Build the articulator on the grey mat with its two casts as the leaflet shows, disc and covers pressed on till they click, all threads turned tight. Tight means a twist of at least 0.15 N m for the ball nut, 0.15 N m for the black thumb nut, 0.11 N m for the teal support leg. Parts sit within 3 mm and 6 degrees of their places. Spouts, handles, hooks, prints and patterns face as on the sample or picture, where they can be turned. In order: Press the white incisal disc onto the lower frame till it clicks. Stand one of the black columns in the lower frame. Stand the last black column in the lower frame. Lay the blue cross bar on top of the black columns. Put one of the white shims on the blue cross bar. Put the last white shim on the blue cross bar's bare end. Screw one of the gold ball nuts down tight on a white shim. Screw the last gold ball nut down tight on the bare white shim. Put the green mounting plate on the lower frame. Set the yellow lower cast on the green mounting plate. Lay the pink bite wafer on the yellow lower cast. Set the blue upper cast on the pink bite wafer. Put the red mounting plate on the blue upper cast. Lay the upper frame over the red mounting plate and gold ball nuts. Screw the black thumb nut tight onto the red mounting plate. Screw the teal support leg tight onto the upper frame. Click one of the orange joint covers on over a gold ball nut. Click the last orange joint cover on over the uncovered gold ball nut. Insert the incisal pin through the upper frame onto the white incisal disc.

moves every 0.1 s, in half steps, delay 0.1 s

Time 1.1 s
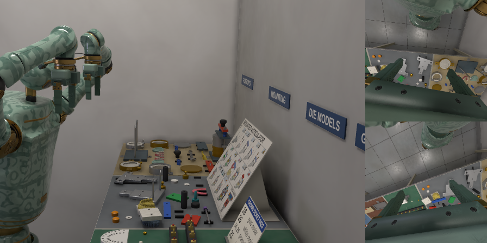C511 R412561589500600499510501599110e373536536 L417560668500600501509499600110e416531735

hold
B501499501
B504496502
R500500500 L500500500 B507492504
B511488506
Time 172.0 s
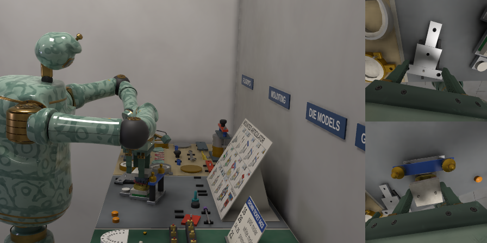C511 R472624623499600500482500402070e470569551 L457633669499600500480500402081e436554734

hold
hold
R500492500
R500474500
R504458494
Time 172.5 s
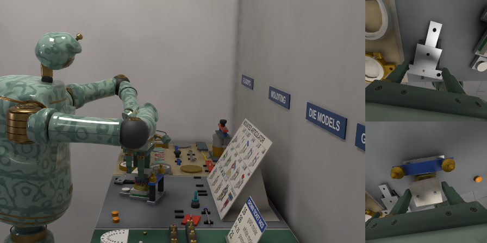C511 R472624623499600500482500402074e470569551 L457633669499600500480500402081e436554734

R517452477
R533460455500502500503
R552476434500504500500
R565492420
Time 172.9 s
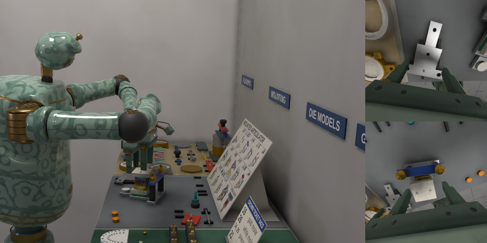C511 R476615618499600500482500402077e469563546 L457633669499600500480499402081e436554734

R569504416498502498500
R569512416498504498500
R567526420
R565538422500504500503
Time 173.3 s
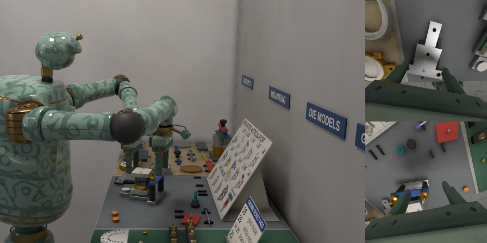C511 R491615600499600500479500402077e466561532 L457633669499600500480499402081e436554734

R563548424
R560550426498504498500
R560552426498504498500
R552546436
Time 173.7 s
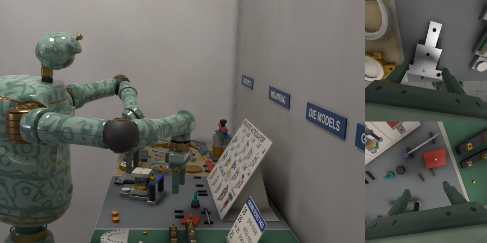C511 R505625583499600500477499403080e464565525 L457633668499600500480500402081e436554734

R538532453500502498500
R523520471
R512508486
R504504496
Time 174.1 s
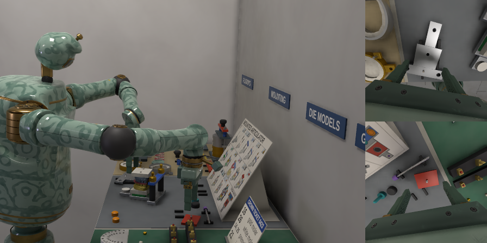C511 R514633572499600500475499403080e463569523 L457633668499600500480500402081e436554734

hold
hold
R498498500
hold
R498504500
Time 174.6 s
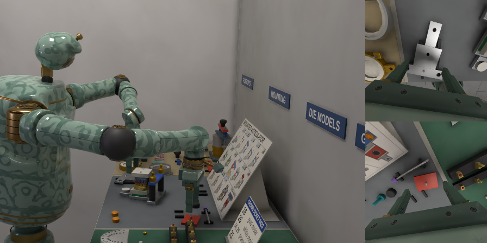C511 R515634572500600499475499403080e463569523 L457633668499600500480500402081e436554734

R496522500
R496538502
R498546502
R498544500
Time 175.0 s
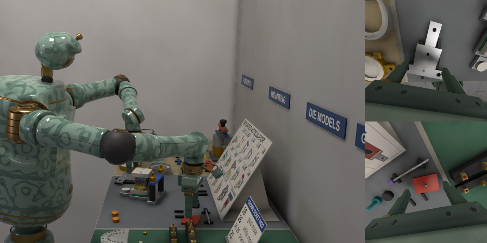C511 R514639572499600499476499403080e463572523 L457633668499600500480500402081e436554734

R498534500
R498520500
hold
R500500500
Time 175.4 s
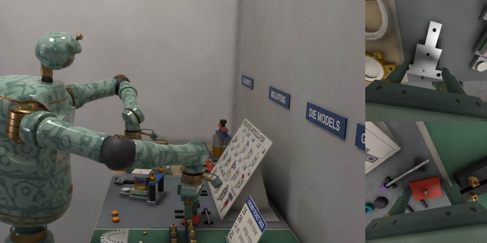C511 R514646572499600499476499403080e462576524 L457633668499600500480500402081e436554734

R500500500500500500479
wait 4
R498498500500500500490
hold
hold
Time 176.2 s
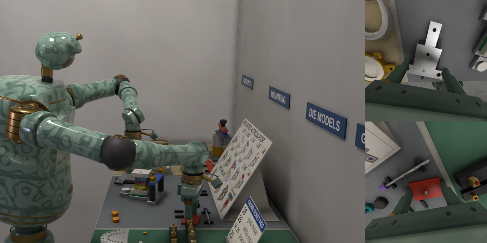C511 R514646572499600499476499403067e462576524 L457633668499600500480500402081e436554734

R498482502
R492464508
R477446525
R463436543500498500500
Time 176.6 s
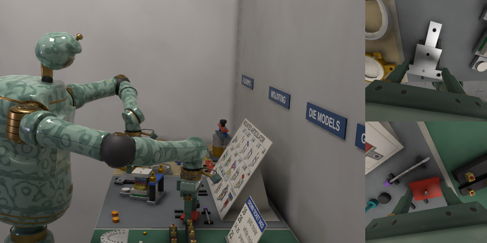C511 R513641573500600499475499403067e462574523 L457633668499600500480500402081e436554734

R456432553500496500500
R452432554
R450434556500498502500
R448436560500496502500
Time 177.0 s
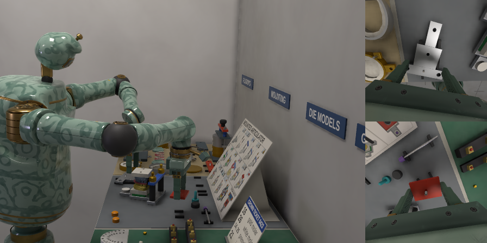C511 R503626585500600499477500403067e463567524 L457633669499600500480500402081e436554734

R446440562
R444444564500498500500
R442452566500496500500
R440458568e512488546
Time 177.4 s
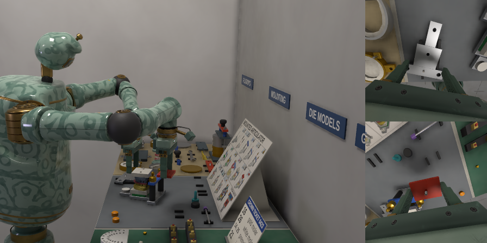C511 R492614598500600499479499402067e466560530 L457633668499600500480500402081e436554734

R438478572500498502500
R438500574502496502500
R442522570
R446534562500498500500
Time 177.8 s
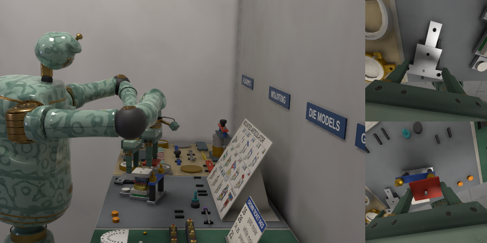C511 R478611614500600500482500402067e468559541 L457633669499600500480500402081e436554733

R458530547500498500500
R473520529
R488510514
R494504504
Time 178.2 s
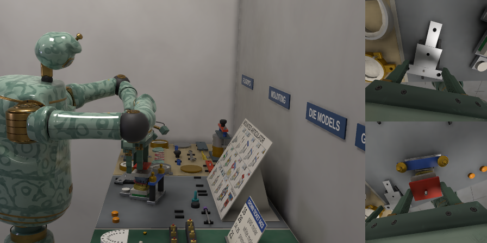C511 R471617623500600499483499402067e470564551 L457633669499600500480500402081e436554733

R498500502
hold
hold
hold
R500502500
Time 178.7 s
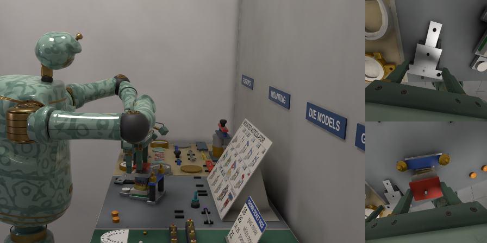C511 R470617624500600500483500402067e470564551 L457633669499600500480500402081e436554734

R500506500
R500508500
R500508500
R500510500
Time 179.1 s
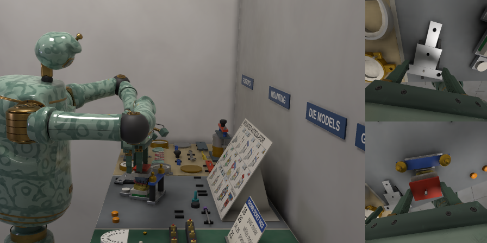C511 R471619624500600500483500402067e470565552 L457633669499600500480500402081e436554734

R500510500
R500508498
hold
hold
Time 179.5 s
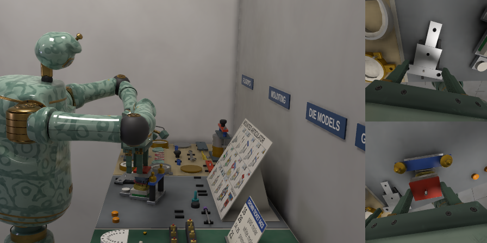C511 R471621624500600500483500402067e470566551 L457633669499600500480500402081e436554734

R498500500500498500500
hold
R498500500500500500500
hold
R496500500
hold
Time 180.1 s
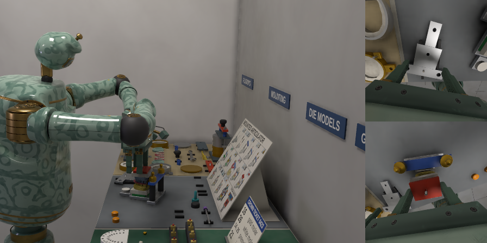C511 R471621624500600500483500401067e470567551 L457633669499600500480500402081e436554734

R498500500500500500510
R500500500500500500509
hold
hold
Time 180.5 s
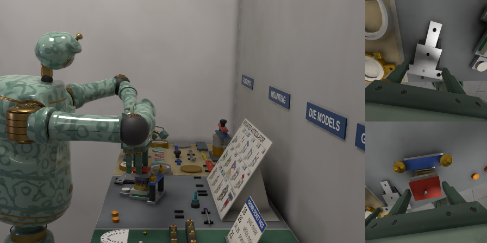C511 R470621624500600500483500401076e470567551 L457633669499600500480500402081e436554734

R498488500 L498506500
R498470500 L498518498502500500500
R508460496500490500497 L498528498
R524464489500470500500 L500532498
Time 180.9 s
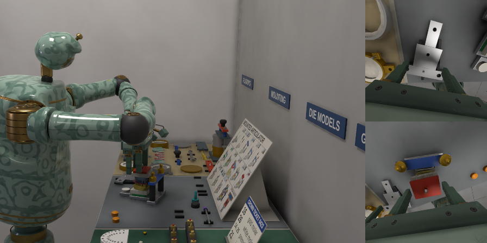C511 R470618624500600500483500401076e470565551 L457635668499600500480500402081e437555733

R543476479500448500496 L500530498e510510492
R561488472502428500500 L500522500
R569500468502416498495 L498512500
R569510470502412498500
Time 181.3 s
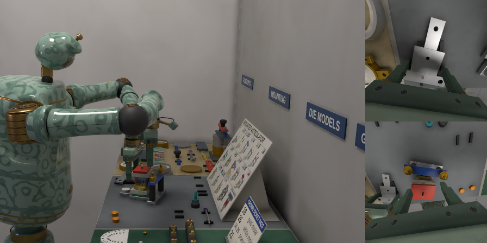C511 R479613620499600500520500402069e469558548 L457641668499600501480501402081e439558732

R567522472500412498496 L498500500500500500478
R565532472500412498500
R565538472500412498495
R563540472502412498500
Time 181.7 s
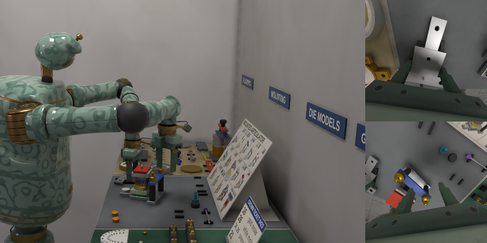C511 R494617613499600500576500435060e469556546 L457642668499600501481500402067e439558732

R563540472502412498495
R561542472500412498500
R559544474500412498496
R559544476502414498500
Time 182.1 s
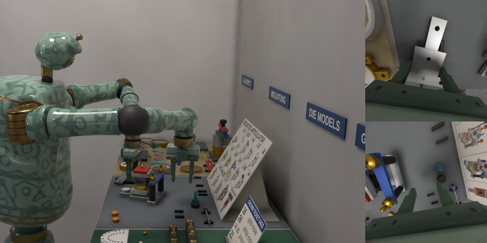C511 R508627607499600500600501495050e469559547 L457642668499600501481501402067e439558731

R551538478502426498500
R535528483500446498500
R520516491500466496500
hold
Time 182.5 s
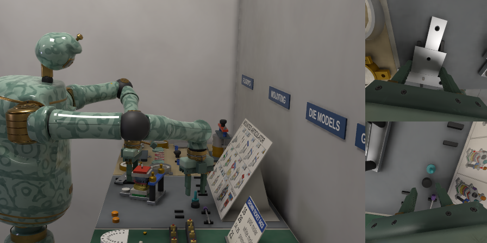C511 R519635602499600500588501547046e470564552 L457642668499600501481501402067e439558731

R500500500500498500497
R500498500500500500500
hold
hold
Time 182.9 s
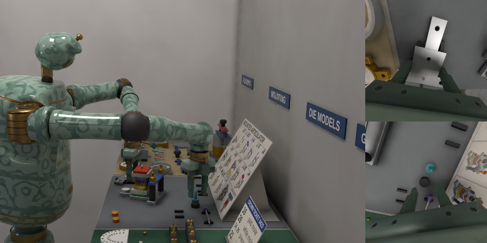C511 R520636602500600500585500553043e470565552 L457642668499600501480501402067e439558731

hold
L500480500500506500500
L500458500500516500500
L500436498500544500500
L500422498500570500500
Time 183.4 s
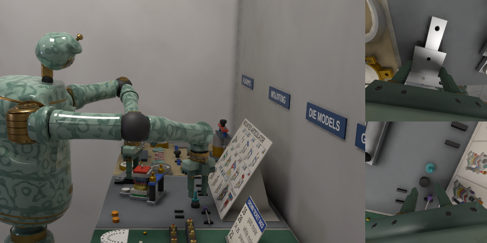C511 R520636602500600500585500553043e470565552 L457638668499600501475500403067e438556732

L500414500500584500500
L500414498500586500500
L504422488500588500500
L509434474500588500500
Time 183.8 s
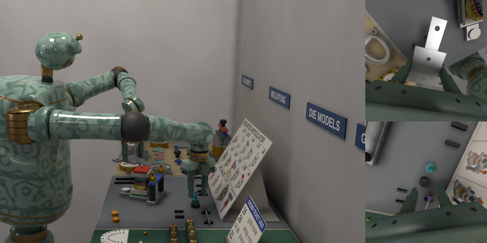C511 R520636602500600500585500553043e470565552 L457620668500600501425500434067e434544733

L515448458500588500500e517456463
L522458443500588500500
L526468431498588500500
L528476425498588500500
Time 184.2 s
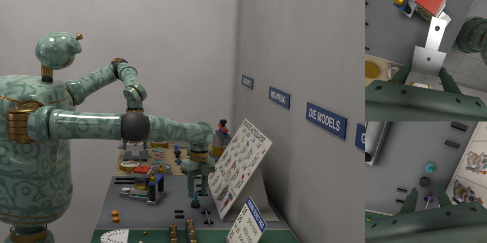C511 R520636602500600500585500553043e470565552 L461608660500600501400500494067e438534725

L531478423498590500500
L529478421498590500500
L529478421498588498500
L529480423498586498500
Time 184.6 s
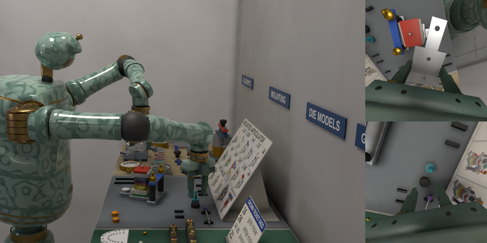C511 R520636602500600500585500553043e470565552 L467603643499600500419499558067e447531709

L526488429500588500500
L522498439500588500500
L516518454498586500500
L511534468498582498500
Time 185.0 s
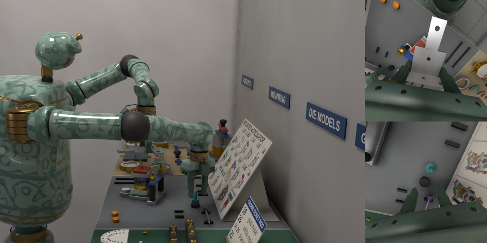C511 R520636602500600500585500553043e470565552 L473601627499600501472499596067e453530694

L507536484500564498500
L502528494500542500500
L498516498500522500500
L498506500500508500500
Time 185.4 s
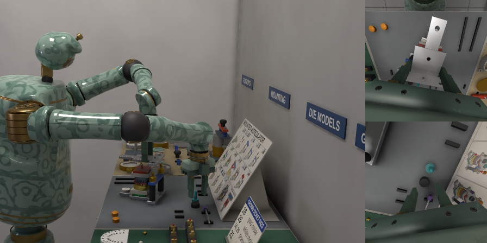C511 R520636602500600500585500553043e470565552 L475609623499600500520500598067e456535689

L498500502500502500500
hold
hold
hold
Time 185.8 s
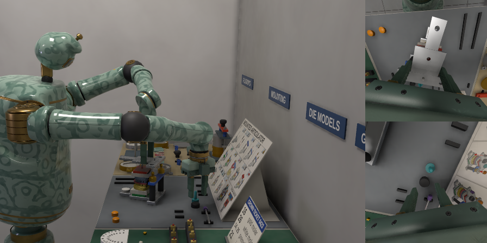C511 R520636602500600500585500553043e470565552 L475610623499600500524500597067e456535689

L500500500
L502504500
L504506498
L504508498
L502508500
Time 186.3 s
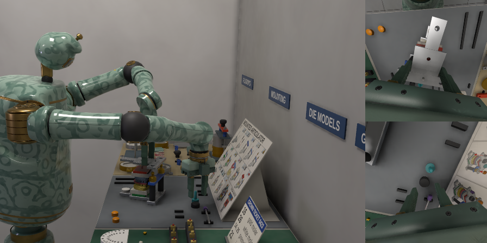C511 R520636602500600500585500553043e470565552 L476611623499600500524500597067e456536689

L500508500
L498508500
L498508500
L498508500
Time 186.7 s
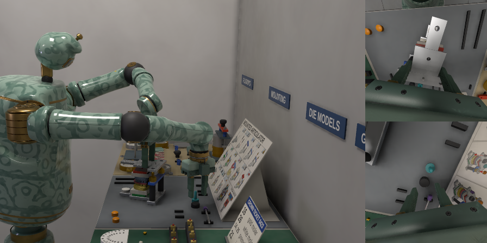C511 R520636602500600500585500553043e470565552 L476613623499600500524500597067e457537689

L498508500
L498508500
L498508500
L498508500
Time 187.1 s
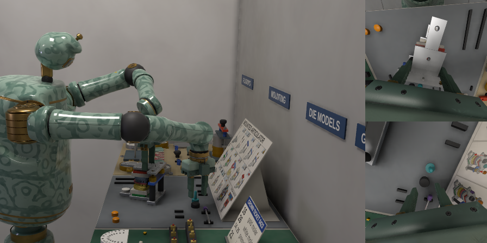C511 R520636602500600500585500553043e470565552 L476616623499600500524500597067e457539689

L498506500
hold
hold
L500500500500500500510
L500500500500500500508
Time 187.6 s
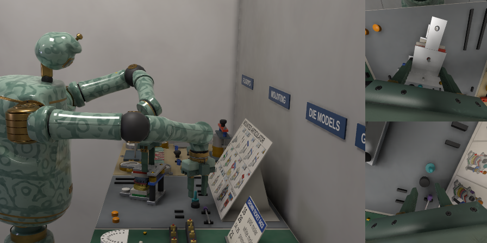C511 R520636602500600500585500553043e470565552 L476617623499600500524500597067e458539688

hold
L498500500
R496504500500492500500 L500490502500498500500
R494516502500480500500 L504472504500496502500
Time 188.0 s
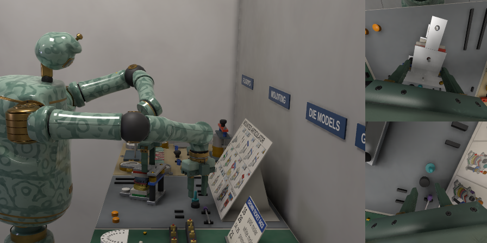C511 R520636602500600500585500553043e470565552 L476617623499600500524500597075e458540688

R494528502500476500500 L520462513500478504494
R494536502500478500500 L545466528502448506500
R496534500500486500500 L563470538502426508493
R500526500 L573474542500416508500
